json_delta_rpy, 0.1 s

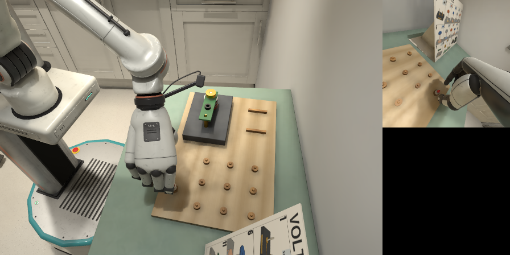R 637 -160 79, 0 -1 -100, 38 -93 1, 19, tips 22 38 177, 22 94 178, 9 62 106, -14 57 94, -31 56 85. Camera 829 -446 670, -25 59 -77, 94 33 -5

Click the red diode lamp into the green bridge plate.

{"arm": {"position": {"x": -0.4, "y": -0.5, "z": -2.1}}}
